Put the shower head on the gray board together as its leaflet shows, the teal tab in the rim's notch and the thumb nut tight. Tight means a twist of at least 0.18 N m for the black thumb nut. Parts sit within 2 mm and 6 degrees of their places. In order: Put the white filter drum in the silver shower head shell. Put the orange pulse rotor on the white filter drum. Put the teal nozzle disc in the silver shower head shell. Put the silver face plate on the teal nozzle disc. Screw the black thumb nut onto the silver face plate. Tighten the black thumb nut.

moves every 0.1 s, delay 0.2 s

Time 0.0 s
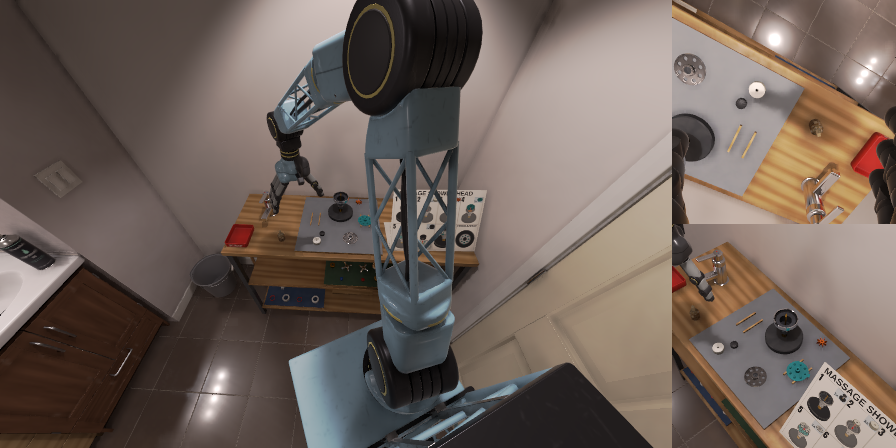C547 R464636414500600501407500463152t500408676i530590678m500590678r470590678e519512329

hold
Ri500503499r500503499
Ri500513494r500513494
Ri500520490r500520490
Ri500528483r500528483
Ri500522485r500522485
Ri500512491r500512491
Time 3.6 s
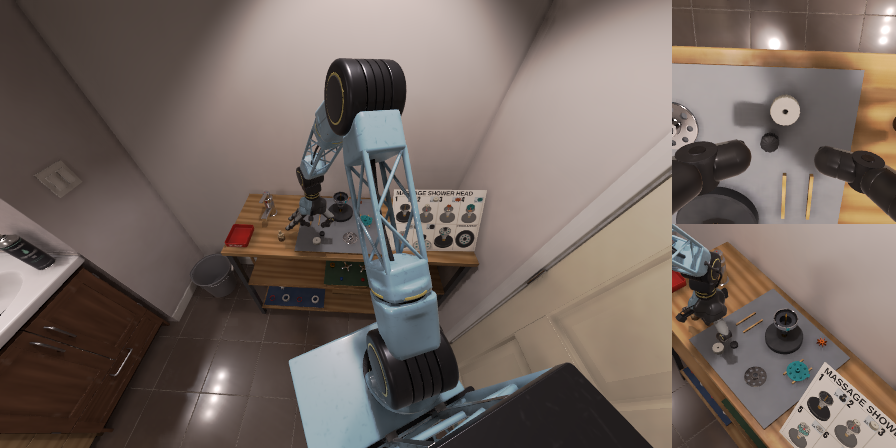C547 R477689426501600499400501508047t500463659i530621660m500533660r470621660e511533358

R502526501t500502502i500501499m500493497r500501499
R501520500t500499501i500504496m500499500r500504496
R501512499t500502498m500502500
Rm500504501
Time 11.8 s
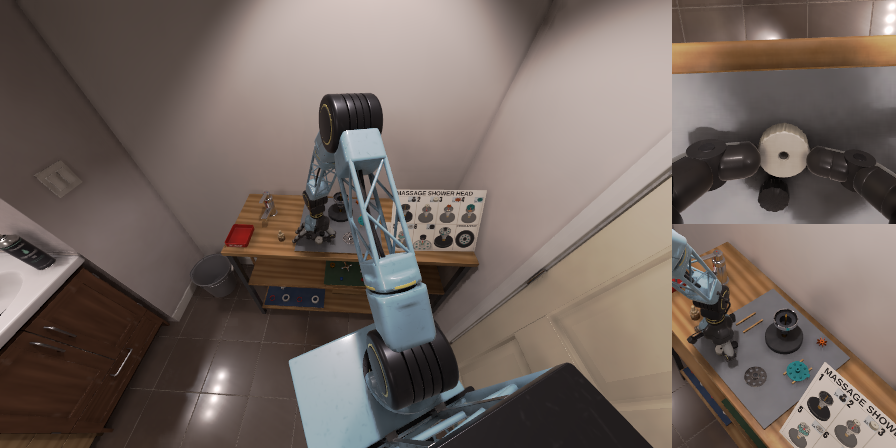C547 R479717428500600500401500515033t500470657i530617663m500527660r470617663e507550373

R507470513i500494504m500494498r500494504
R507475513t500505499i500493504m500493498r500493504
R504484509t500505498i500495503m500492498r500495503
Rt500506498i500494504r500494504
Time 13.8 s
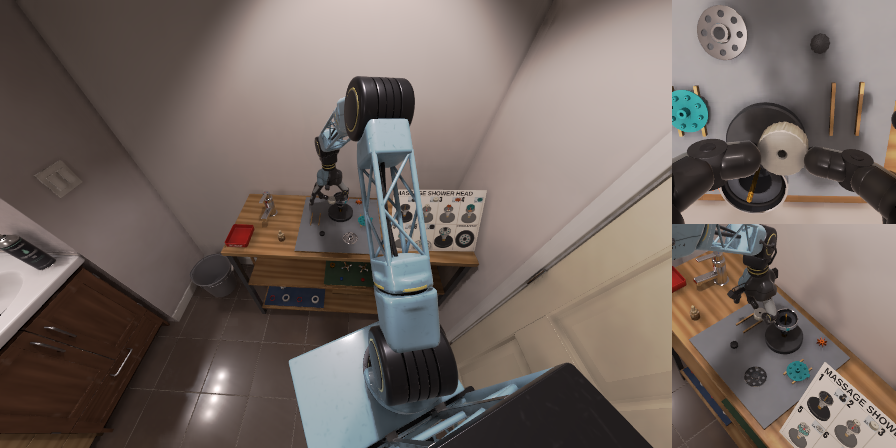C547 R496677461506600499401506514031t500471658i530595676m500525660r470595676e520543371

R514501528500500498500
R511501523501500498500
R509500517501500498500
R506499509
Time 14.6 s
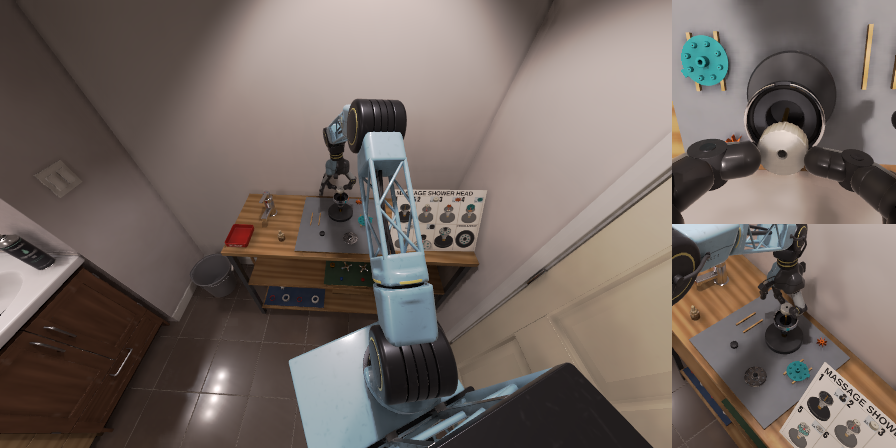C547 R506677479510599499402510514031t500471658i530595676m500525660r470595676e522555380

R504505496500500499500
R503506497
R500505499
R500505500t500508496m500491498
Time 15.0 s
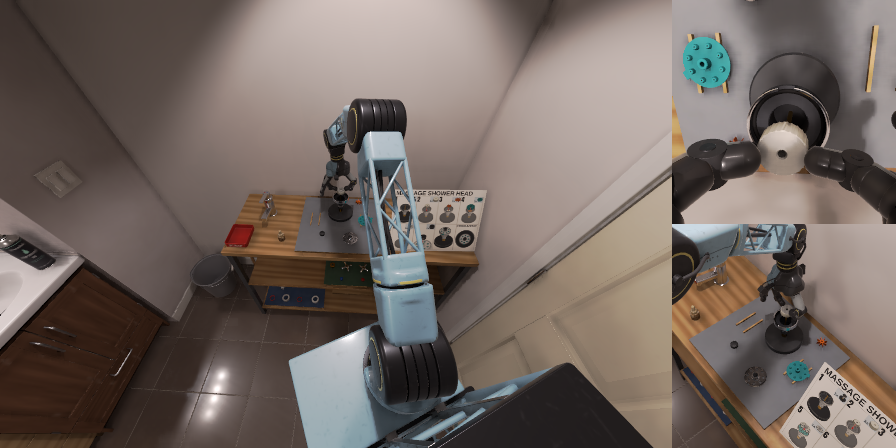C547 R507679478511599499402511514031t500471658i530595676m500525660r470595676e522555380

R500506500
R500508500
R500510500
R500511500
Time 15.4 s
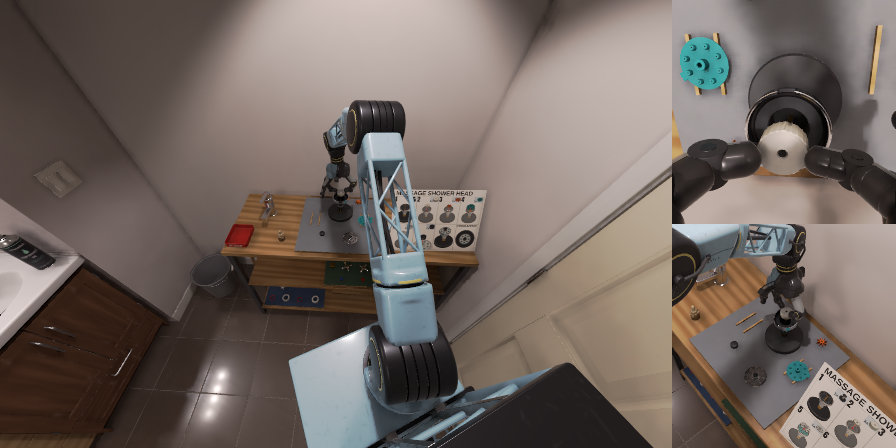C547 R507681478511599499402511514031t500471658i530595676m500526661r470595676e522556381

R500511499
R500508499
R500506500t500506497m500493497
R500504500t500502499m500497499
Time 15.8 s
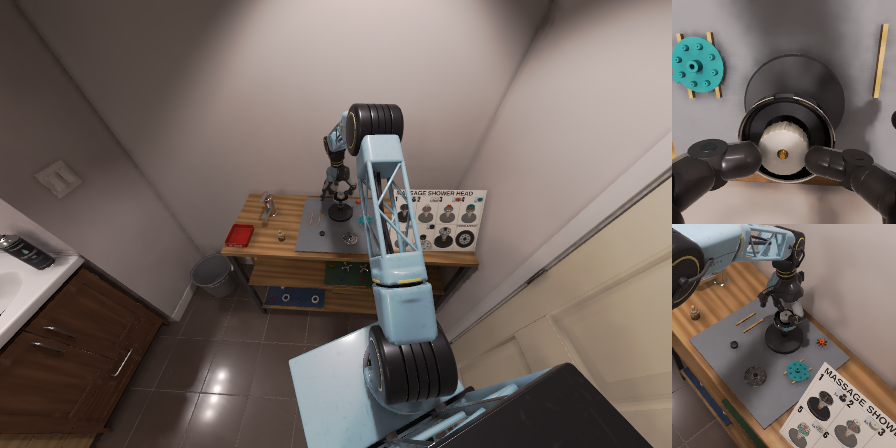C547 R507686478511599499402511514031t500471658i530595676m500526661r470595676e521558382

Rt500499500m500500501
Rm500501500
R500500500t500499500
Rt500498500m500501499
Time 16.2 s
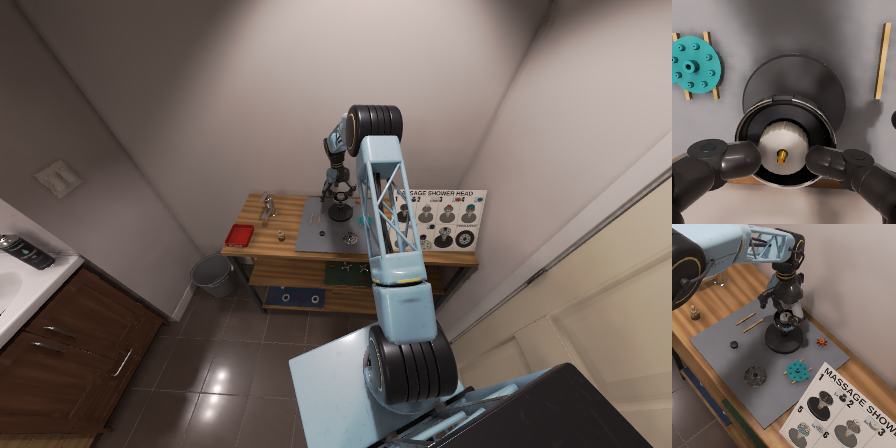C547 R507687478511599499402511514033t500471658i530595676m500527661r470595676e521559383

Rt500496500i500502499m500503500r500502499
Rt500497500i500515492m500504500r500515492
Ri500517491r500517491
Rt500501500i500516490m500501499r500516490
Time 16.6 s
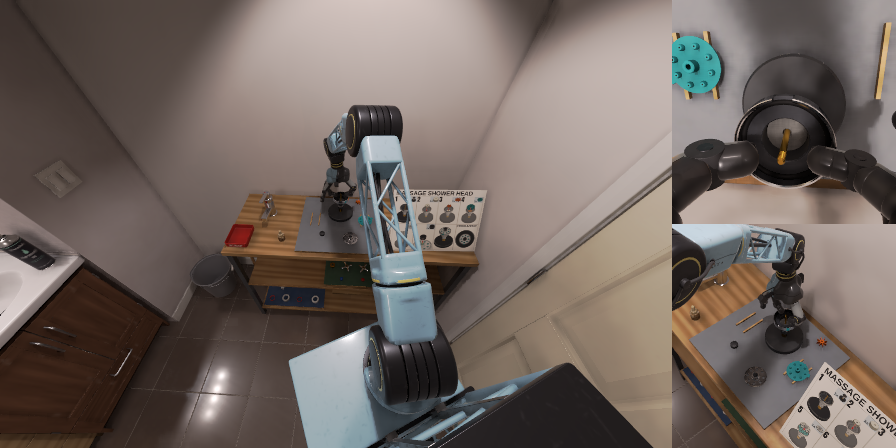C547 R507687478511599499402511514037t500468658i530596676m500528661r470596676e521559383

R500497499t500498500i500515489m500502499r500515489
R501494500i500513490r500513490
R504490503501500501500i500509493r500509493
R508488507i500505496r500505496
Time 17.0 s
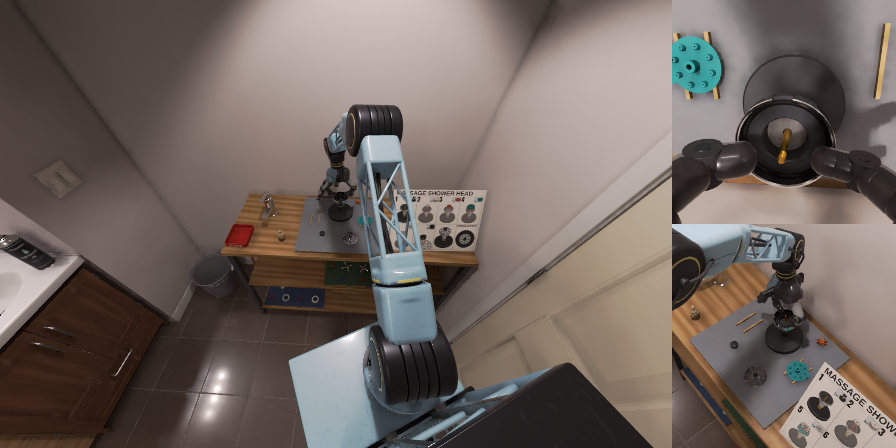C547 R507687478511599499402511514040t500468658i530614665m500531660r470614665e521559382

R513487511501501502500
R517487514502502502500i500502499r500502499
R521489516502502502500
R523493518502502502500
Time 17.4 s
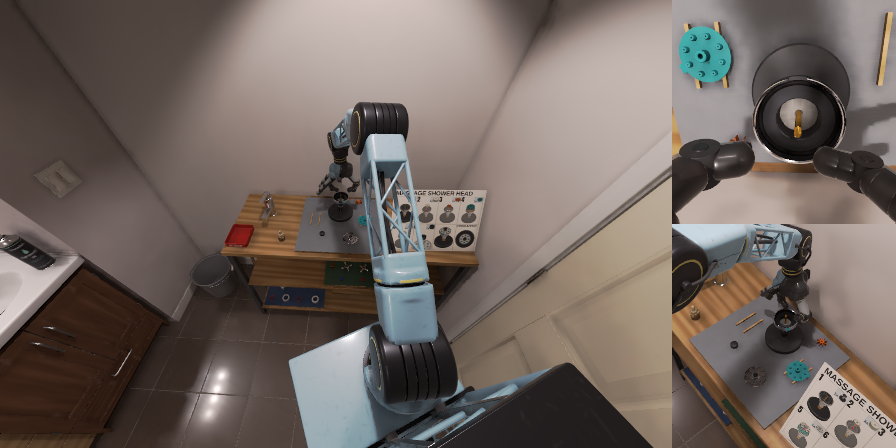C547 R511682482509600500402509515043t500466658i530624657m500532660r470624657e524558382

R524503519502502502500
R523514519503502502500
R523524519503501502500
R522529519503501502500
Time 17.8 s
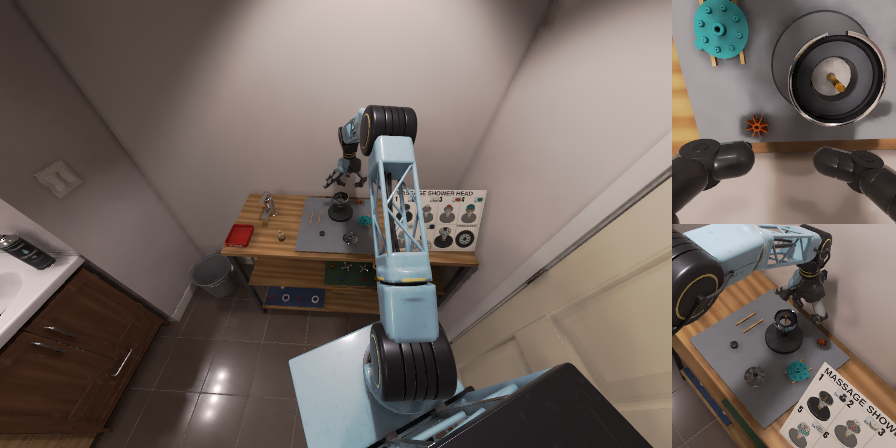C547 R521681489506600503402505519043t500466658i530625657m500532660r470625657e530560384

R521536517503502502500
R519539515502502502500
R515537512502501501500
R510533508502501501500
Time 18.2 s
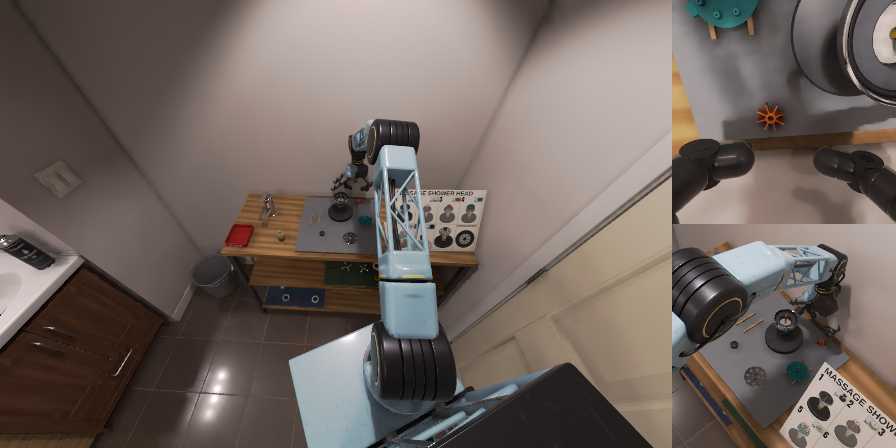C547 R530694497503600506402502521043t500466658i530625657m500532660r470625657e536571390

R504525503
R501518501
R500509500
R500503500501500500500
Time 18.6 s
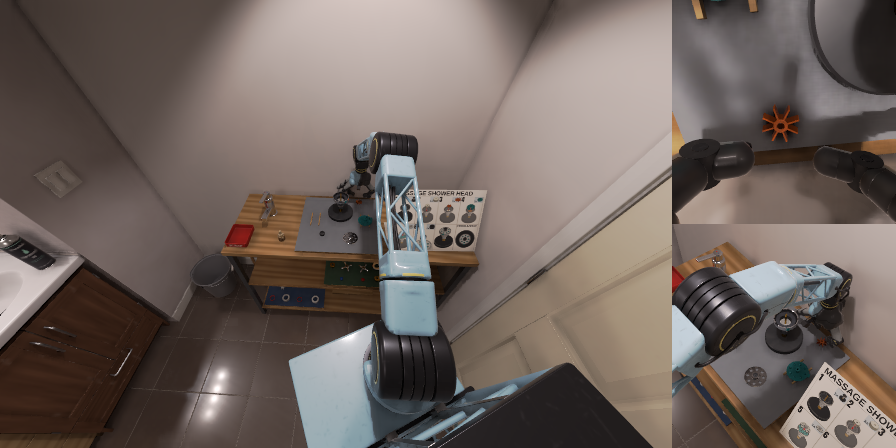C547 R534707500502600507403500522043t500466658i530625657m500532660r470625657e539581394

hold
hold
R501506499
R502512498500501500500
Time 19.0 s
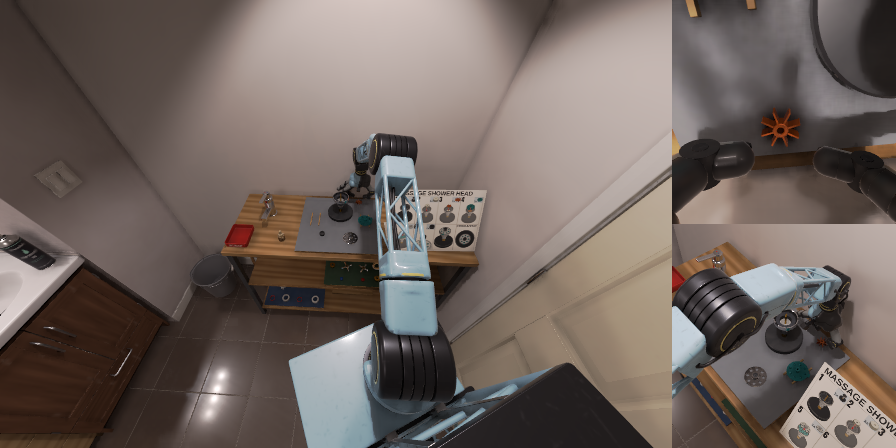C547 R534709500502600508403500522043t500466658i530625657m500532660r470625657e539583395

R502516498
R501516499t500503500m500498500
R501512500t500506500m500495500
R500508500m500492500
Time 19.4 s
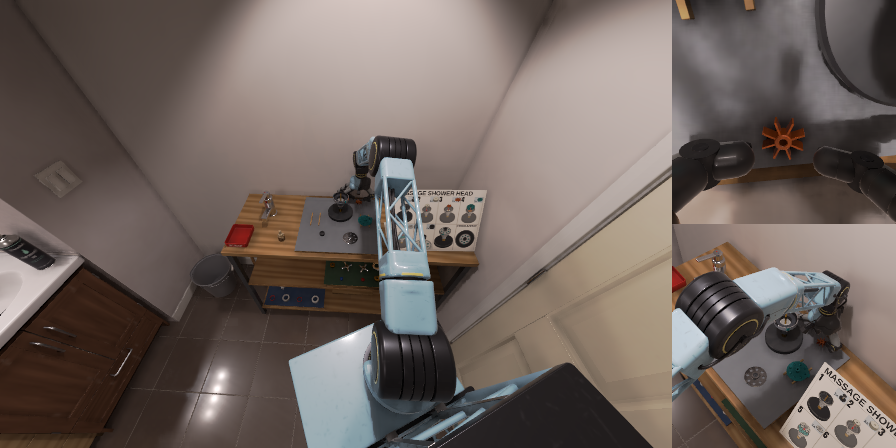C547 R534713500502600508403500523043t500466658i530625657m500532660r470625657e539585395

Rt500505500m500495500
R500502499m500495500
Rt500503500m500496500
hold
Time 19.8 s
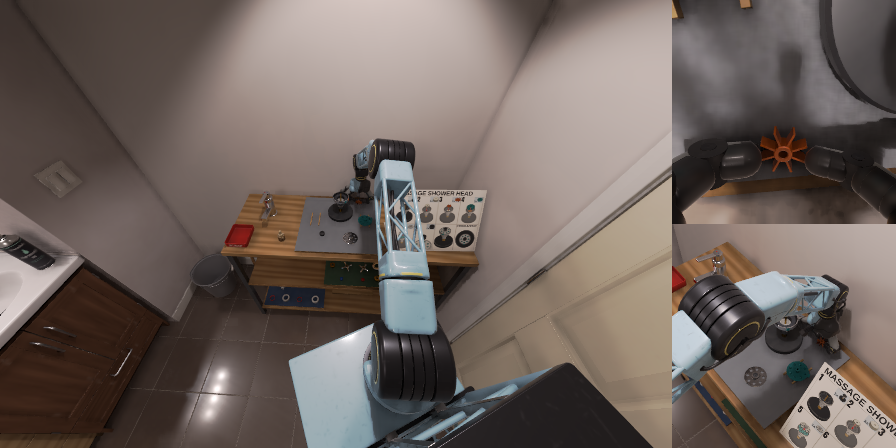C547 R535717500502600508403500523031t500472658i530625657m500526660r470625657e539587396

Rt500499500m500499500
R500499500t500501498i500499501m500496498r500499501
R500493500t500503498i500495504m500493497r500495504
R500486500t500505497i500492507m500491495r500492507
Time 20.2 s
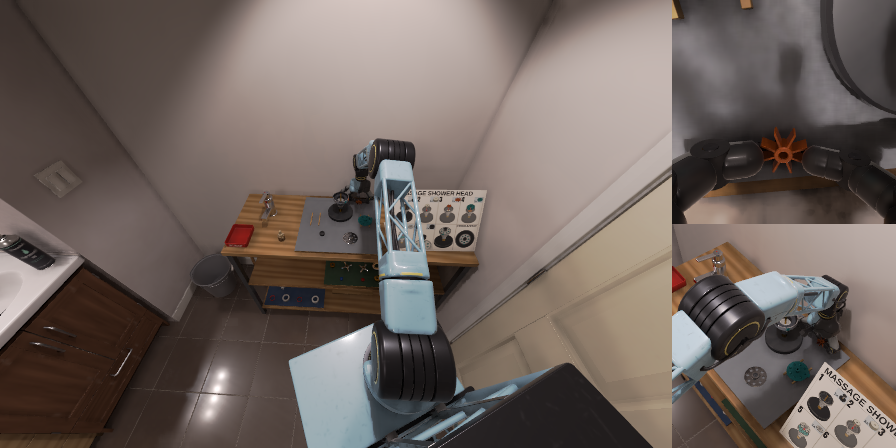C547 R535717500502600508403500523028t500472658i530625657m500524660r470625657e539587396

R500476500i500493506m500491496r500493506
R500471500t500507498i500492506m500490496r500492506
R500472500i500492506r500492506
R500478500i500493505r500493505
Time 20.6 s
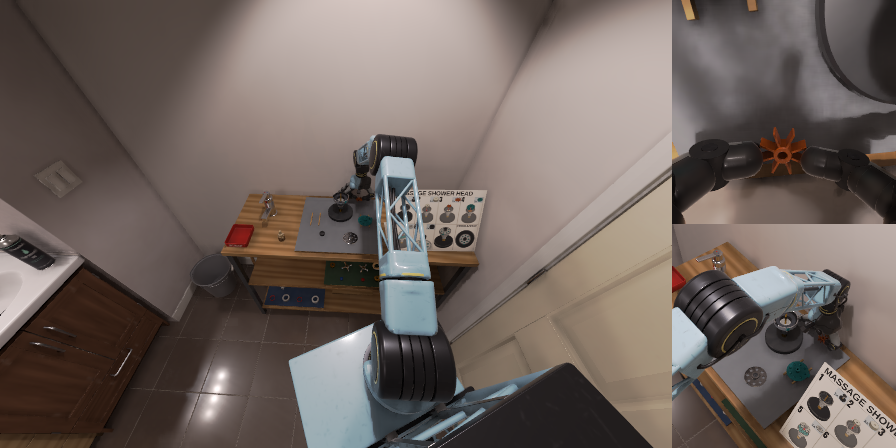C547 R535710500502600509403500523027t500472658i530618663m500523660r470618663e540583395

R500488500t500506497i500492505r500492505
hold
Ri500495503r500495503
Ri500494503r500494503
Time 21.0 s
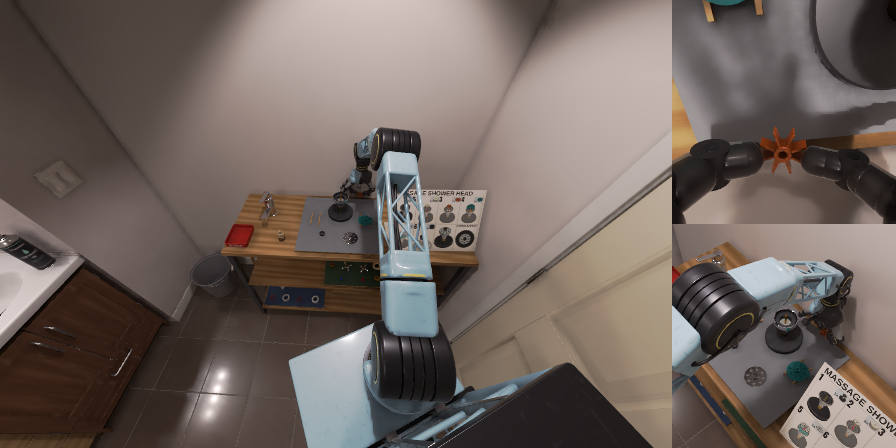C547 R535702500502600508403500523027t500472658i530608670m500523660r470608670e540578393

R499498500
R499492500
R500484500i500495502r500495502
R500474500
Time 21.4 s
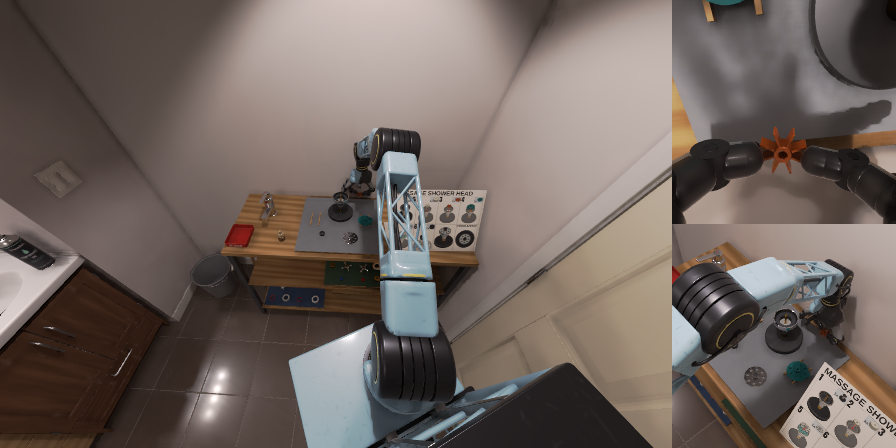C547 R535702500502600508403500523027t500472658i530601673m500523660r470601673e540578393

R499467499500499500500i500495502r500495502
R494463495500495500500
R488464489499490500500
R479471483498486500500
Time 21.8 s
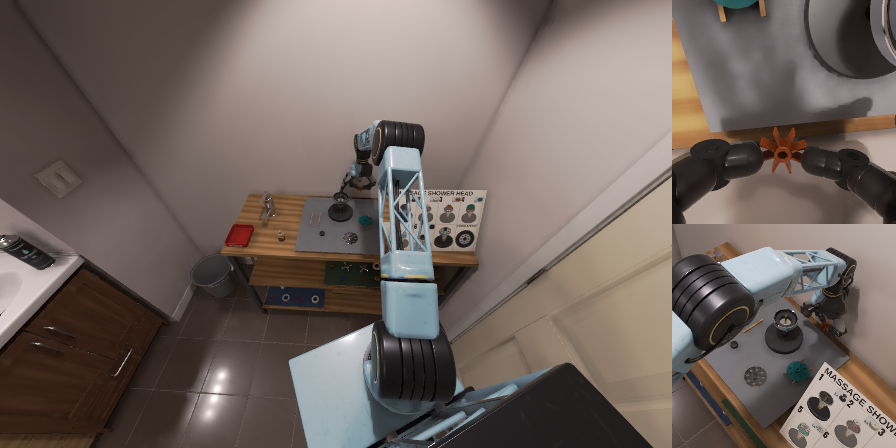C547 R534692500502600509403500523027t500472658i530597675m500523660r470597675e540572390

R472479478498483500500
R467489473497481500500
R465496471497480500500
R466500473498481500500
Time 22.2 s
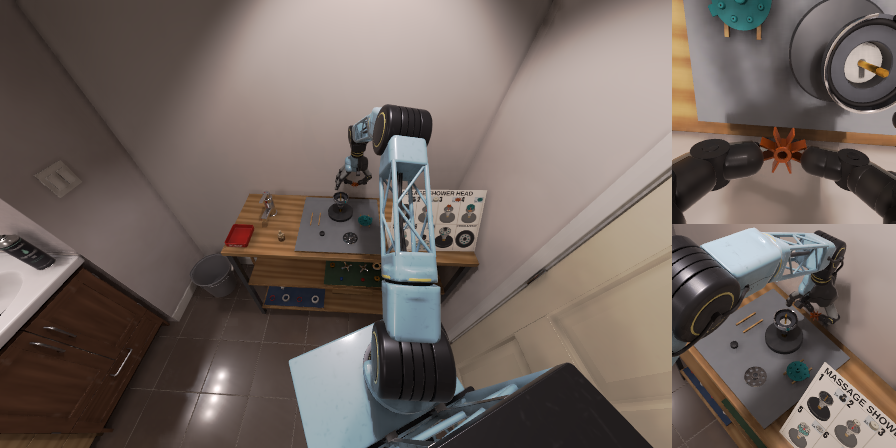C547 R524679491500600507400500500027t500472658i530595676m500523660r470595676e539561384

R470500476498482500500
R477499480498484500500
R483500486498487500500
R491500493
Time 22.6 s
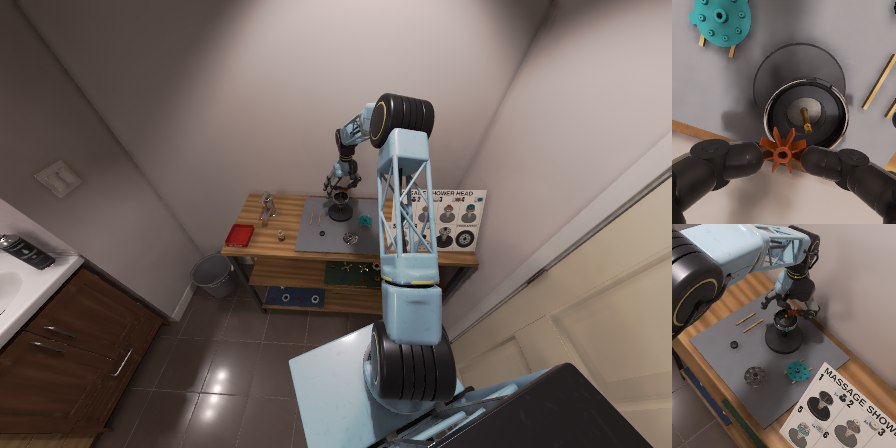C547 R511678480499600504404501472027t500472658i530595676m500523660r470595676e536554380

R497500498499498501500
hold
hold
R500502500
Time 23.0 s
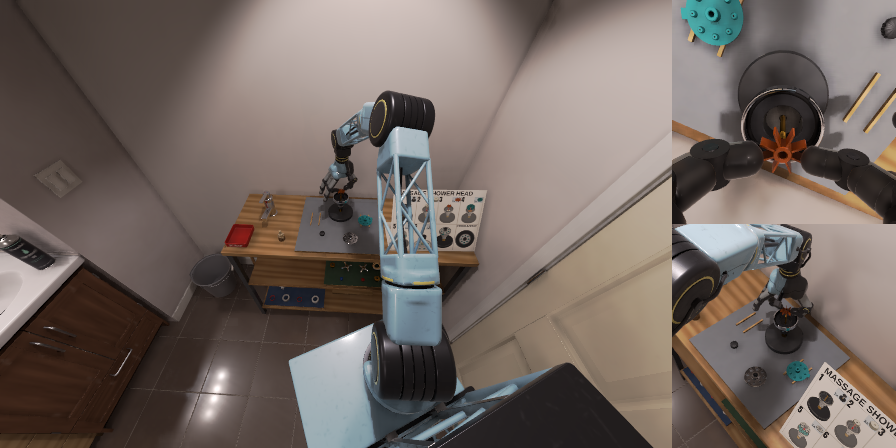C547 R507678478499600503407500463027t500472658i530595676m500523660r470595676e536552379

R500504500499500499500
R501505500
R500504501
R500504500
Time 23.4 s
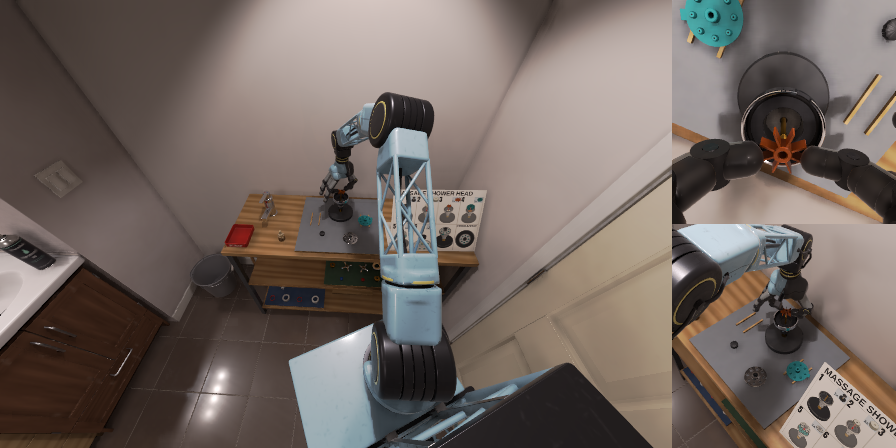C547 R507680478499600502407500463027t500472658i530595676m500523660r470595676e536553380

R500505500
R499508500
R499510500
R500512499
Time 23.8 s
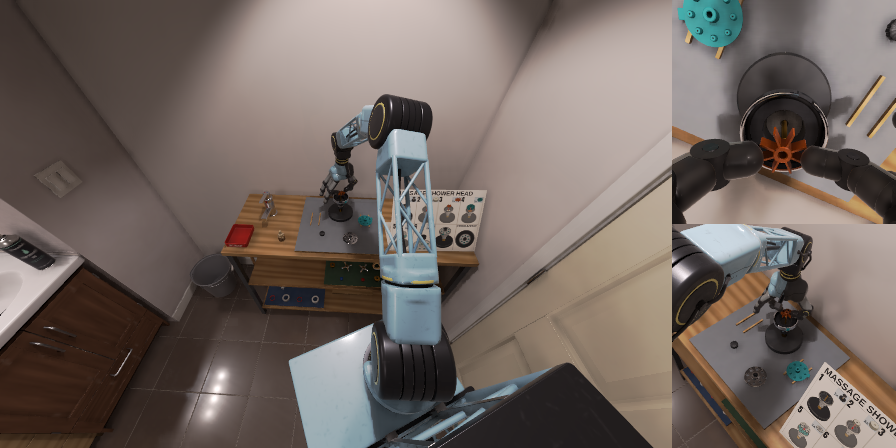C547 R507682478499600502407500463027t500472658i530595676m500523660r470595676e535555381

R500511500
R500508500
R500505500t500505497m500492497
R500503500t500502499m500497499
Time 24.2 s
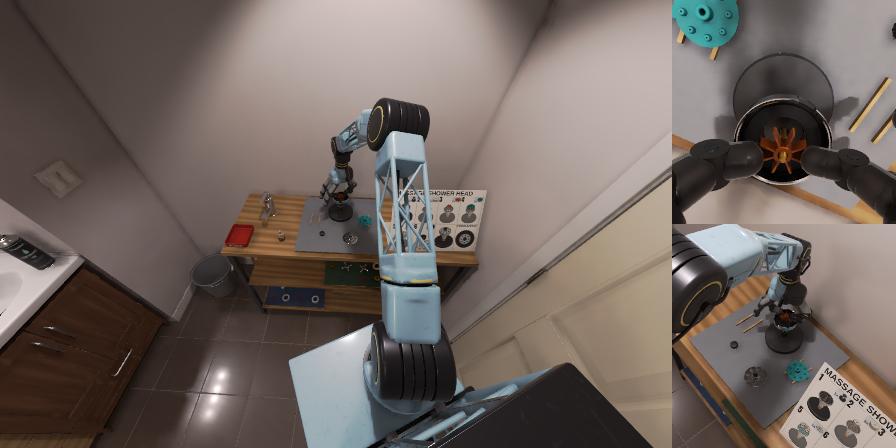C547 R507687478499600502407500463027t500472658i530595676m500523660r470595676e535557382

R500502500t500499500m500501500
hold
Rt500498500m500501500
Rt500498500m500502500
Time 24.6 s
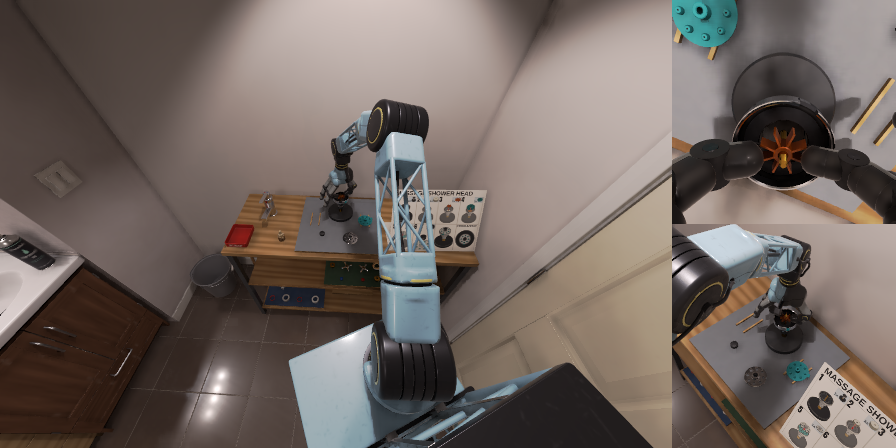C547 R507688478499600502407500463028t500472658i530595676m500523660r470595676e535558383

Rt500496500i500507497m500504500r500507497
Rt500495500i500518490m500507500r500518490
Rt500497500i500520488r500520488
Ri500517488r500517488
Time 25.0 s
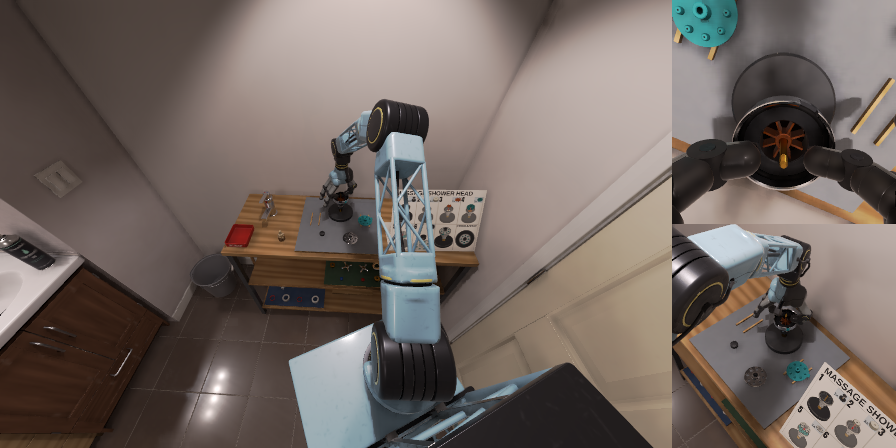C547 R507688478499600502407500463031t500470658i530596675m500525660r470596675e535558383

Rt500505500i500515489m500497500r500515489
R500497499t500508500m500495500
R501494499t500506500m500495500
R505490498500496500500t500504500m500495500
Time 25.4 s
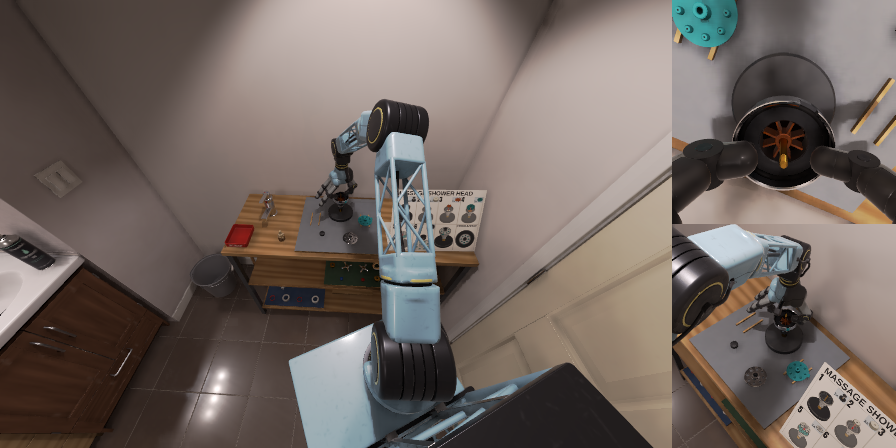C547 R507688478499600502407500463036t500469658i530622659m500529660r470622659e535558383

R510487495500491500500t500502500m500495500
R516485492500487500500
R522486490500485500500t500499499m500498499
R525488489499484500500t500501499i500499501m500495498r500499501
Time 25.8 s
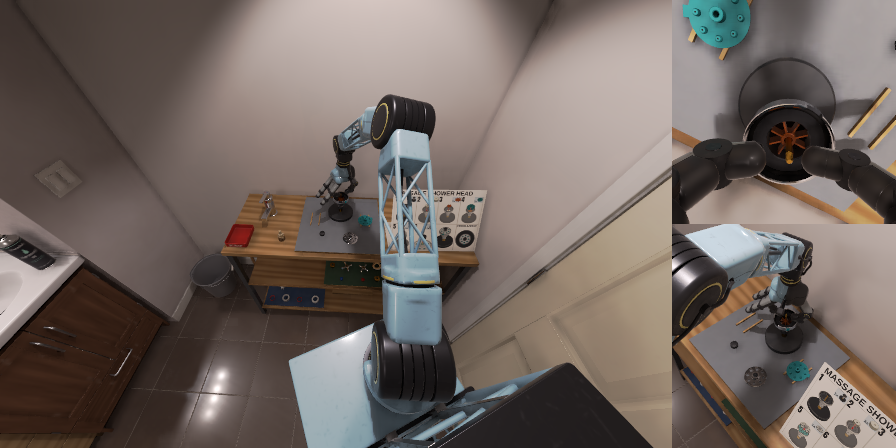C547 R510683476499600502411500455025t500474658i530624658m500523660r470624658e537555381

R528492487499483500500t500501500i500501499m500499500r500501499
R529496487499483500500t500501499i500501499m500498499r500501499
R529500487499484500500t500501500m500502501
R528509486499484500500t500501500i500502498r500502498
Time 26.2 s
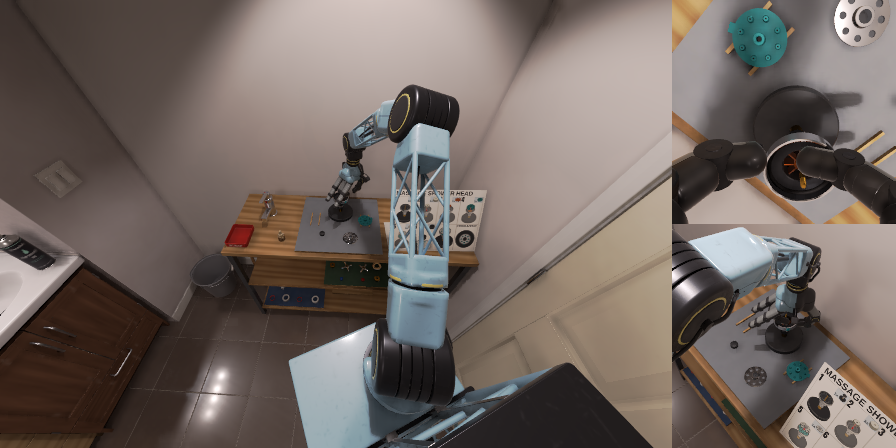C547 R521679471499600502425500434021t500475658i530623658m500520659r470623658e546549376

R528518486499483500500
R526528488500483500500
R523537489500484499500i500503497r500503497
R518541491500487499500
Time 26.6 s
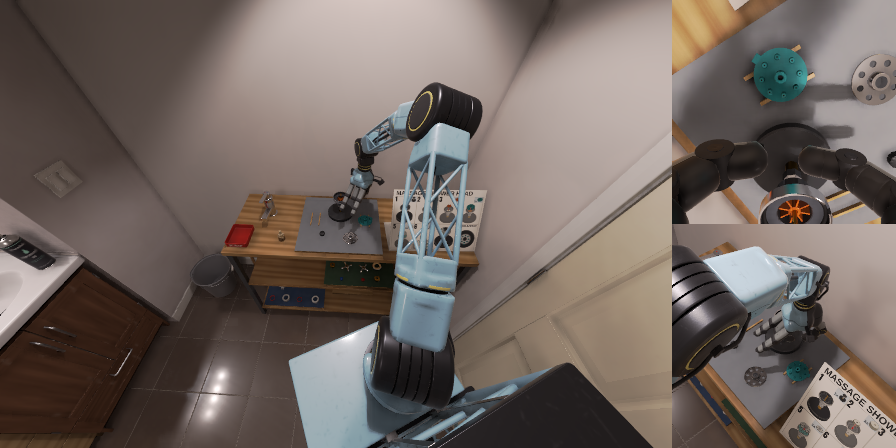C547 R532683466499600500441500419022t500476658i530623659m500521660r470623659e556548374

R512540494500490500500
R507532497500494500500
R502523499
R499511500
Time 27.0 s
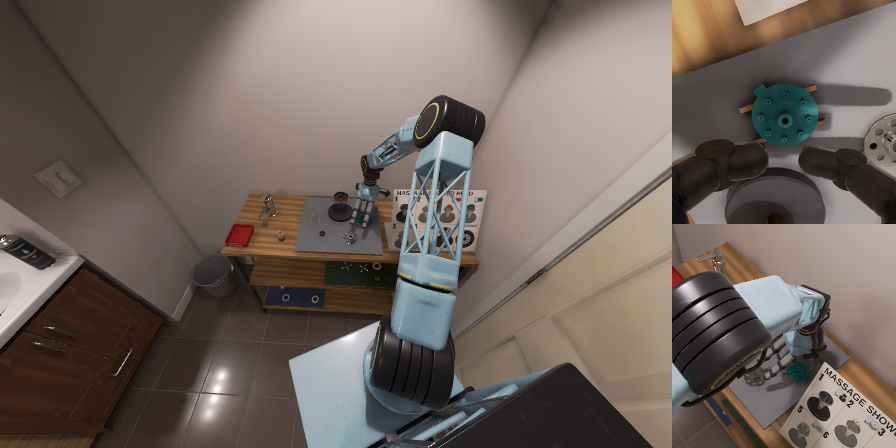C547 R540701462500600500460500408022t500476658i530622659m500521660r470622659e563555377

hold
hold
hold
R500500499
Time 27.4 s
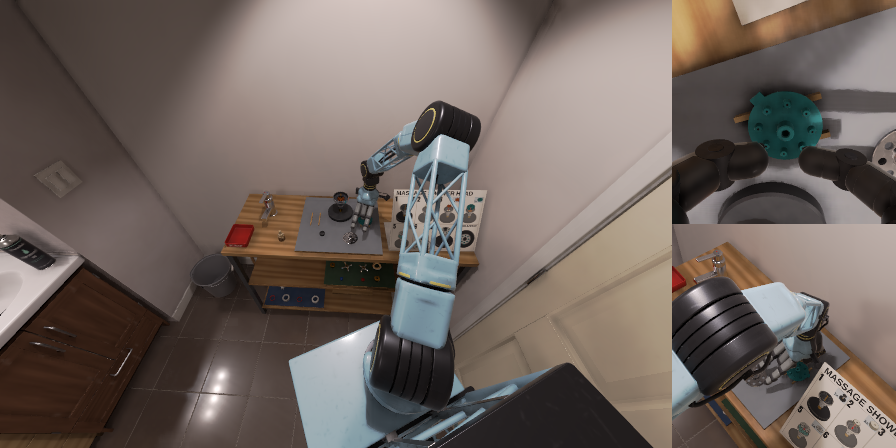C547 R540706462500600500461500408022t500476658i530622659m500521660r470622659e563559380

R500504499
R500510498
R499515499
R499516499
R500514500t500504500i500502498m500497500r500502498
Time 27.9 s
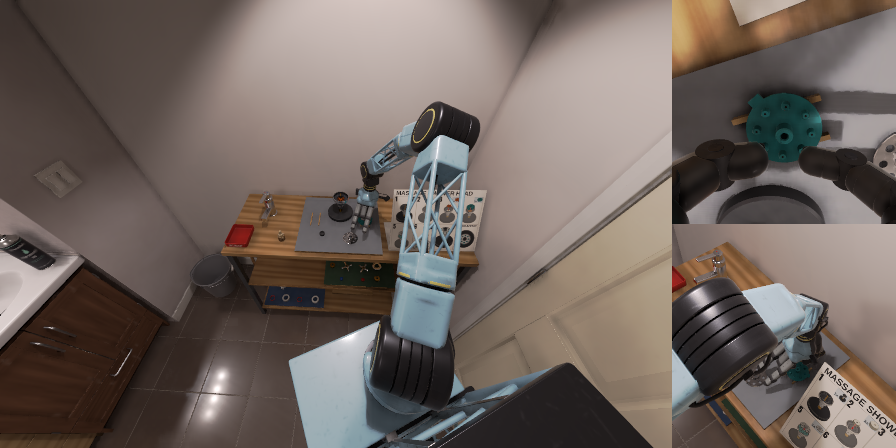C547 R540708461500600500461500408022t500476658i530622659m500521660r470622659e563560380

R500510500t500505500m500495500
R500506500e496502502
Rt500504500m500495500
R500501500t500503500m500495500
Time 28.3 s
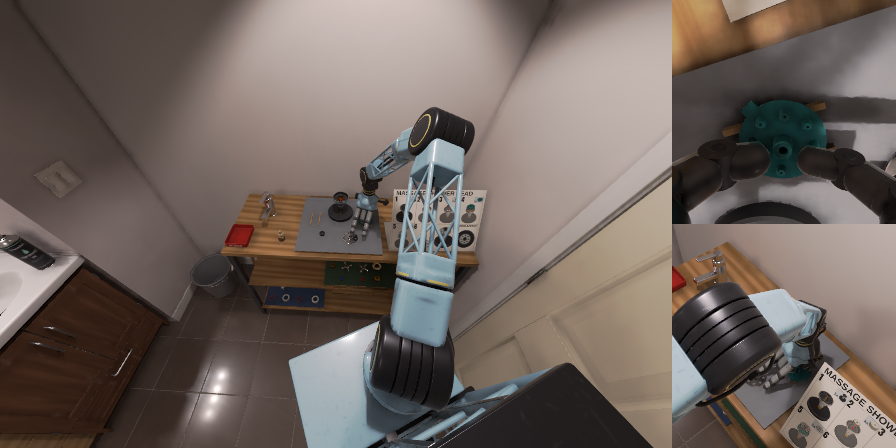C547 R540714461500600500461500408017t500478658i530622660m500519660r470622660e563564382

Rt500503500m500495500
Rt500504500m500495500
Rt500499500m500499500
R500497500t500501498i500502498m500496497r500502498
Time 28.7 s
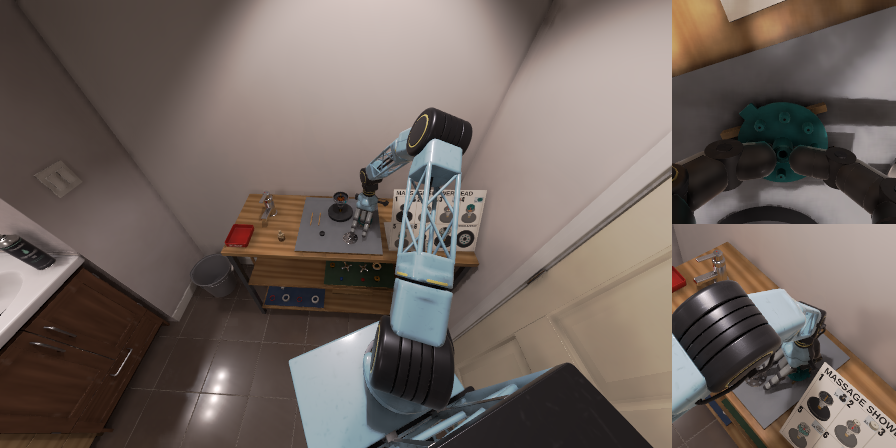C547 R540714461500600500461500408008t500482658i530621660m500514660r470621660e562564383

R500491500t500504497i500498501m500492495r500498501
R500481500t500506496i500494505m500491494r500494505
R500473500i500493506m500491495r500493506
R499472500499502500500t500507496i500494504r500494504
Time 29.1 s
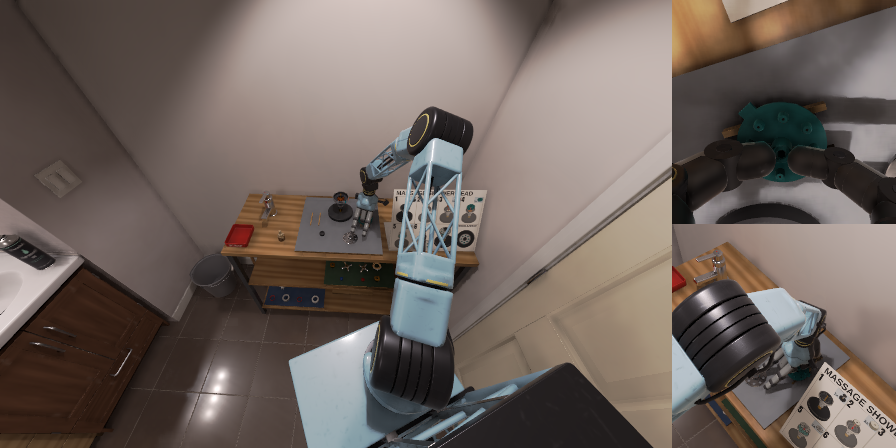C547 R540713461500600500461500408008t500482658i530620662m500513660r470620662e562562382

R497475502499504500500i500495503r500495503
R496484502500503500500i500495503r500495503
R497493501i500493504r500493504
Ri500492505r500492505
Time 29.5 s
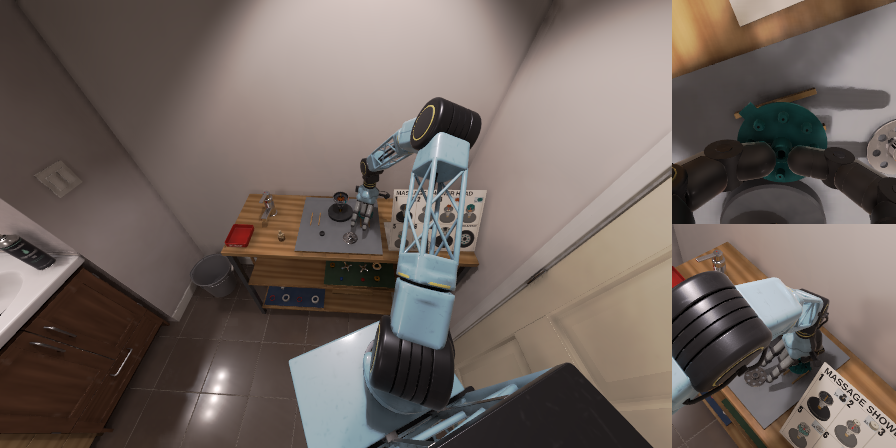C547 R540702462500600500458500409008t500482658i530610668m500513660r470610668e562556378

R500500500
Ri500495503r500495503
R498496501500503500500
R495489503500507500500
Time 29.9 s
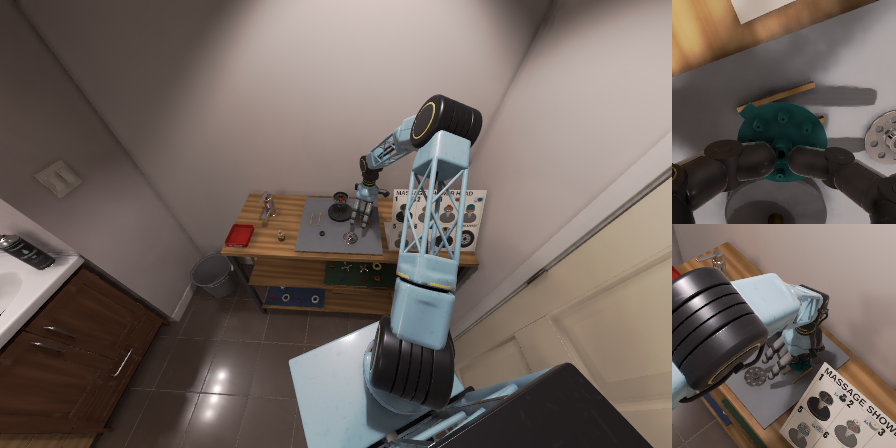C547 R539700462500600500457500410008t500482658i530603673m500513660r470603673e561555377

R491479505500512499500
R487471506499516499500
R483466508500518499500
R482465510500518499500
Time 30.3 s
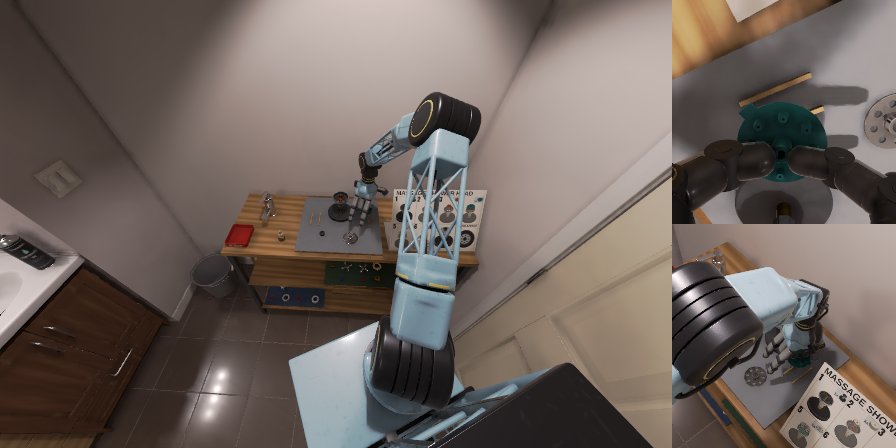C547 R537695463500600500448500414008t500482658i530600675m500513660r470600675e558553376

R480468510500518500500
R479476510499518500500
R480485511499518499500
R480494511499518499500
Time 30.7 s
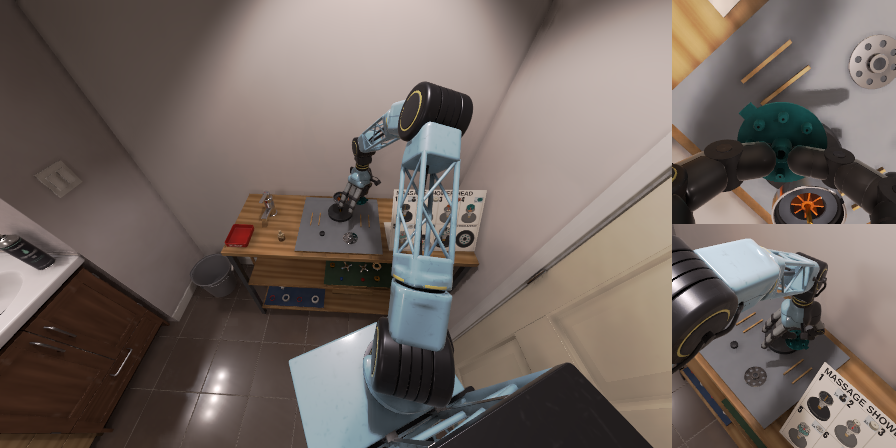C547 R529681467501600500427501432008t500482658i530600675m500513660r470600675e551547374

R480499510500518499500
R480500510500518499500
R480500510500518499500
R480500510500518499500
